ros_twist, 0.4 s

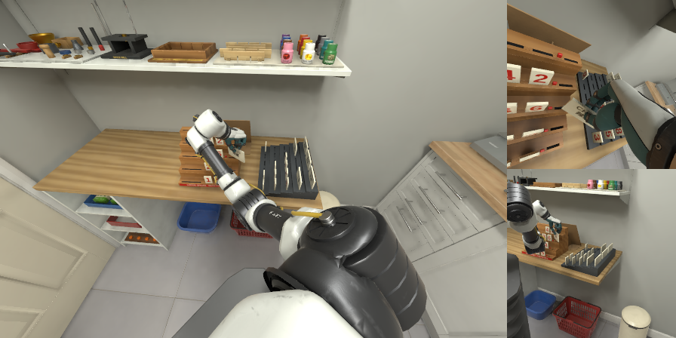R 529 -422 202, -1 -7 -100, 13 -99 7, 2, tips 15 38 124, 23 55 126, 6 54 125, -10 42 56, -22 42 51. Base. Head -45 46. Camera 50 -61 686, 49 -49 -72, -70 -71 0

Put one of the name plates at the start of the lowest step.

twist: {linear: {x: 0.113, y: 0.201, z: -0.016}, angular: {x: 0.03, y: 0.00, z: 0.52}}
gripper: {position: 0.000}
thumb: {thumb_x: 0.000, thumb_y: 0.000, thumb_z: 0.000}
index: {index_x: 0.000, index_y: 0.000, index_z: 0.000}
middle: {middle_x: 0.000, middle_y: 0.000, middle_z: 0.000}
ring: {ring_x: 0.000, ring_y: 0.000, ring_z: 0.000}
little: {little_x: 0.000, little_y: 0.000, little_z: 0.000}
cmd_vel: {linear: {x: 0.000, y: 0.000}, angular: {z: 0.000}}
head: {pan: 0.00, tilt: 0.00}
